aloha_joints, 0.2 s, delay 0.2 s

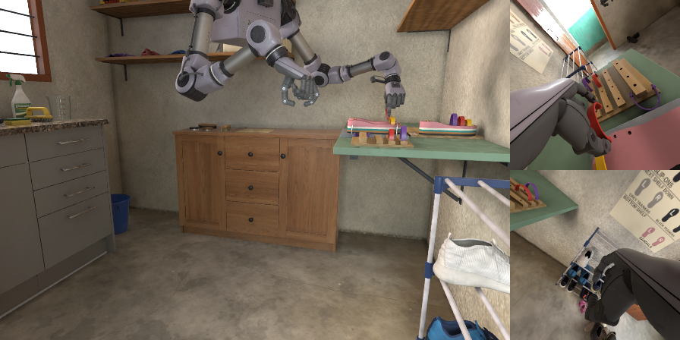R joints -3 21 125 28 -83 -6, 440 -300 1016, 0 0 -100, 94 34 0, 12, tips 15 27 108, 23 65 110, 5 44 74, -11 40 66, -27 38 59. L joints 15 35 89 68 -86 -60, 492 391 972, 0 -1 -100, -46 89 -1, 44, tips 15 -6 124, 24 -87 126, 5 -45 62, -12 -43 56, -28 -40 51. Torso joints 587. Base. Camera 928 -1146 1049, -59 78 -22, 79 61 0
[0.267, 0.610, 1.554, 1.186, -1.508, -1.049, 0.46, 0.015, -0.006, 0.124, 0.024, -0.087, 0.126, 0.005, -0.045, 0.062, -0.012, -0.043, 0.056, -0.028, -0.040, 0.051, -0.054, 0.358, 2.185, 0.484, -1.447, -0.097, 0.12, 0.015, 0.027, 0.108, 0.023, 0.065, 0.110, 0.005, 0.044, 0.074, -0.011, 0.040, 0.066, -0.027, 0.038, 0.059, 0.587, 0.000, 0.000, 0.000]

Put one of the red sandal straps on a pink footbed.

[0.214, 0.827, 1.420, 1.422, -1.446, -1.211, 0.30, 0.015, -0.015, 0.124, 0.023, -0.078, 0.126, 0.005, -0.045, 0.062, -0.012, -0.042, 0.056, -0.027, -0.039, 0.051, -0.054, 0.356, 2.185, 0.481, -1.448, -0.099, 0.13, 0.015, 0.027, 0.108, 0.023, 0.065, 0.110, 0.005, 0.044, 0.074, -0.011, 0.040, 0.066, -0.027, 0.037, 0.059, 0.587, 0.000, 0.000, 0.000]
